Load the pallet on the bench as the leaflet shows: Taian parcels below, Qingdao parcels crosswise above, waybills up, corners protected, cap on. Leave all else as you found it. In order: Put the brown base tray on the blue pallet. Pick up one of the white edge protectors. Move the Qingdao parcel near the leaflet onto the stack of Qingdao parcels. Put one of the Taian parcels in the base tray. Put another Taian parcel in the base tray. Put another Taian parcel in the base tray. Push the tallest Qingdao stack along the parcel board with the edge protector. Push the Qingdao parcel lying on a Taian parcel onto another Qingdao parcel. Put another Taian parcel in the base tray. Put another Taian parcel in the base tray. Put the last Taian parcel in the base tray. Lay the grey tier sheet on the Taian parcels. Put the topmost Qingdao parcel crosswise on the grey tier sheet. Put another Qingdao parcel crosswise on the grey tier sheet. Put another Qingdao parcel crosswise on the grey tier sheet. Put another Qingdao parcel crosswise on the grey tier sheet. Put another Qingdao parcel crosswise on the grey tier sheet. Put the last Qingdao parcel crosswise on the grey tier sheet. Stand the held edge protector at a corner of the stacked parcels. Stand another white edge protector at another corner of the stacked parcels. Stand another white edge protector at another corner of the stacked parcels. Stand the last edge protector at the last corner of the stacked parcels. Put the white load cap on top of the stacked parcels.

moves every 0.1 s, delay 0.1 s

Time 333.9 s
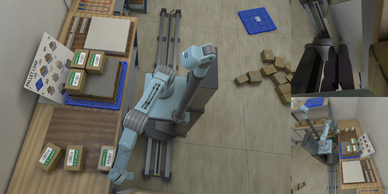C567 R464842264500600502401500512002e490736318

R482500502
R483500502
R485500502
R491500501
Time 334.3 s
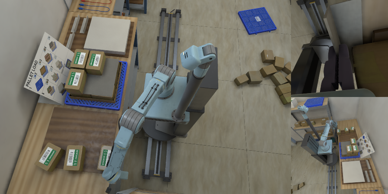C567 R456841265500600502401500512002e485738319

R496500500
R499495500500500504500
R500490500501500508500
R502487500501500507500
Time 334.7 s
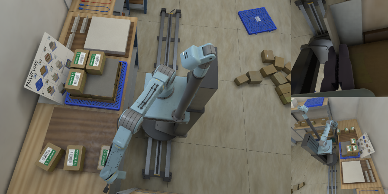C567 R454841265498600502401498512002e485738319

R501487500501500505500
R500491500
hold
R500499500
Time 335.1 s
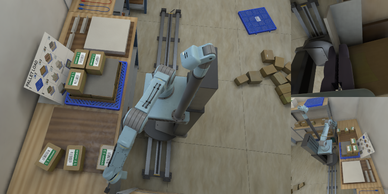C567 R454836265491600503401490511002e490734318

hold
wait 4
R501500501
hold
R500499500
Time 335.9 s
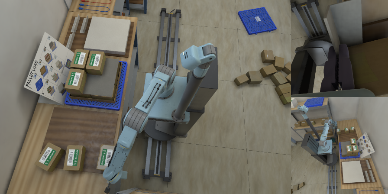C567 R455836265491600503401490511002e490734319

hold
R498497507e495494505
R496492520e494484512
R493486533501500500500
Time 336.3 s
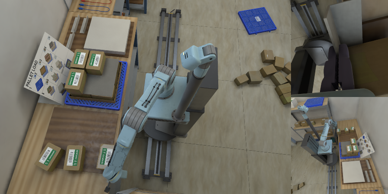C567 R454835267491600503401490511002e489733319

R492483541
R489481547
R488480552
R488478556
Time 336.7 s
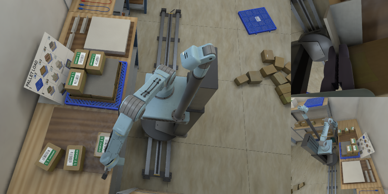C567 R450828286491600503401490511002e487720329

R488477556
R488478554
R488478555e494473539
R488479554e495475540
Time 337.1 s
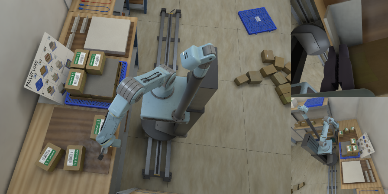C567 R444817313491600503401490511002e484703349

R488478555e498476539
R488478555e501477538
R488478556e503480538
R488478555e505482538
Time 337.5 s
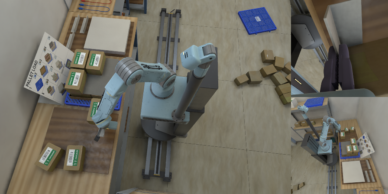C567 R439808337491600503401490511002e484693366

R488478555501501500500e507484537
R488478555e508485535
R488478555e509487534
R489479552e510489530
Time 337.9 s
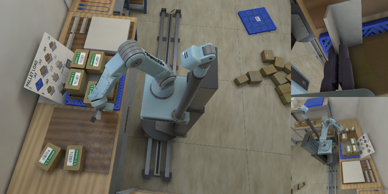C567 R434800358491600503401491512002e486688379

R489481550e510491526
R490483544e508493521
R492485536e507495517
R495490524e505497510
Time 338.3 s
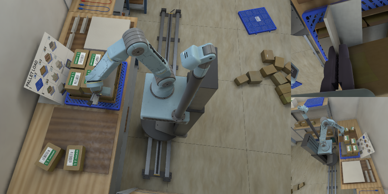C567 R430792378491600503401491512002e490684391

R497495511e502499504
hold
hold
hold
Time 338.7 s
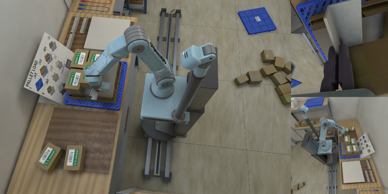C567 R429790383491600503401491512002e491683394

hold
R500508500500500499500
R500516500500500498500
R499523500500500498500
R500527500500500497500
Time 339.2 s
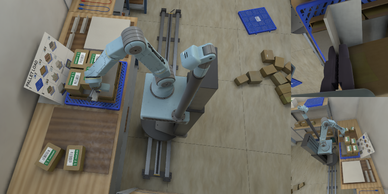C567 R429795383493600503401493512002e488684394

R500530500500500497500
R499528500500500496500
R498519500499500492500
R496509500499500488500
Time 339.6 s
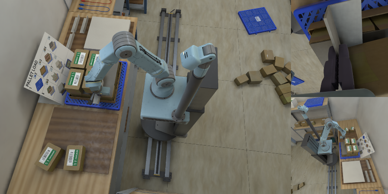C567 R429807382500600502401500512002e478690392

R496503501499500485500
R496499501499500484500
R497497500498500486500
R499497500498500487500
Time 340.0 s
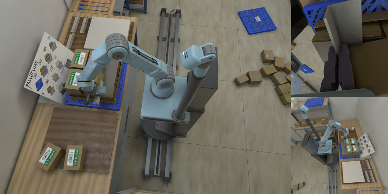C567 R427808383522598499403522512002e469696395

R506497500499500491500
R514498498500500496500
R523499497500500498500
R526501497500500498500
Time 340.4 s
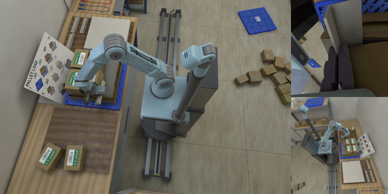C567 R431807382533594498406533511002e466698396

R523502497500500498500
R517502497
R510501499
R504500500500500501500
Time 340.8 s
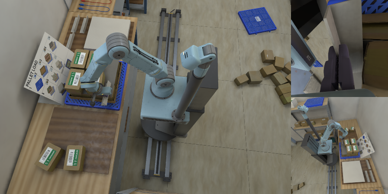C567 R440808381535594498407535511002e469695395

R500500501500500505500
R500500502501500511500
R500499503502500517500
R498499503502500519500
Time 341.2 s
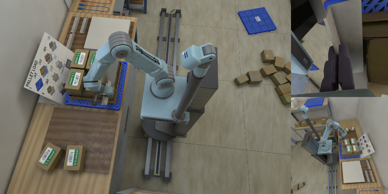C567 R440808382523597499403523512002e473693394

R489499504502500514500
R479499504501500507500
R478500503
R484500502500500501500
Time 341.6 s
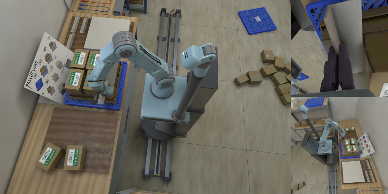C567 R434808383506600501401506512002e478690393

R491500501
R496500501
R499500501
hold
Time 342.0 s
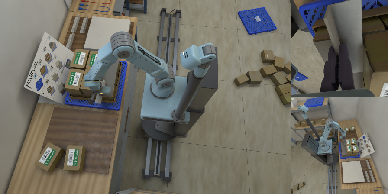C567 R431808384506600501401506512002e475691393

hold
R504486499
R506470498
R504454495500500501500
R496448488500500502500
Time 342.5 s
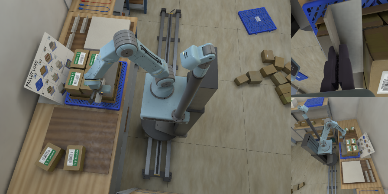C567 R432801383506600501401505512002e481688394

R484461470501499504500
R474480451501499506500
R469496442501499507500e483512478
R469500441500499508500
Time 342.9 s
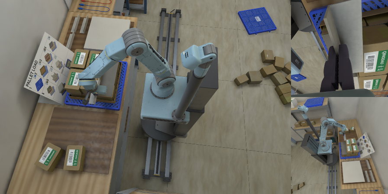C567 R426785371500600502401500511002e488685390

R469500441500498508500
R469500439500498508500
R469501439500498509500
R469501441501499509500
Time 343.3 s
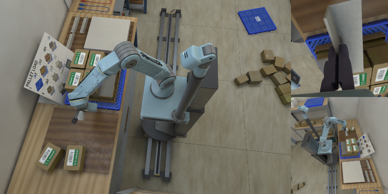C567 R411785342487599502401487509002e478694374

R468500440501499508500
R468500439500498508500
R469501441500498509500
R470500443500498509500
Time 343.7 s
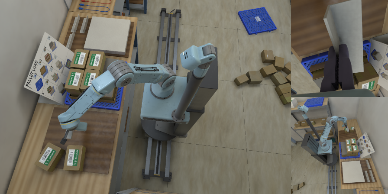C567 R399785319477597503403477507002e472704361

R473501449501499507500
R476501456501499506500
R479502462500499506500
R481510465500499506500
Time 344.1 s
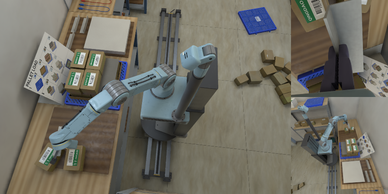C567 R388785297467594504406467505002e467721345

R483520469500499505500
R486529474500499504500
R492543486
R497554496
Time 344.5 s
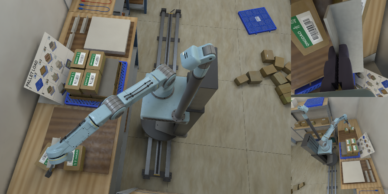C567 R380793283460592503408460504002e462741336

R499552500
R501541500
R501521500
hold
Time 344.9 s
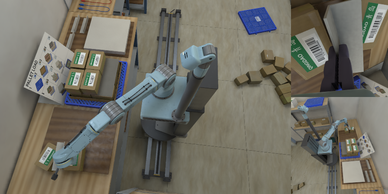C567 R380814282460591503409460504002e460750333

R500500501
hold
R500502500e497501503
R500508500
